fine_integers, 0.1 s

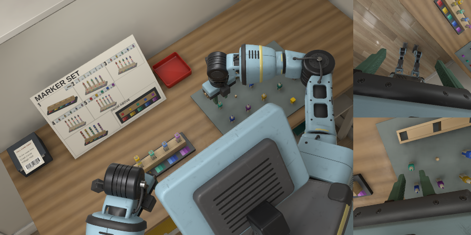R 460 -480 88, 0 0 -100, -50 -87 0, 32. L 422 54 423, 0 0 -100, 0 -100 0, 110. Base. Camera 92 228 1481, 30 -36 -88, -89 -43 -13
46012,-48019,8839,-30342,8039,9,3155,42243,5384,42320,31411,-12,41,11000,0,0,0

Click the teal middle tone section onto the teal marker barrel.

46034,-48211,7642,-30360,8039,-13,3155,42266,5411,42312,31415,-10,38,11000,0,-1,0
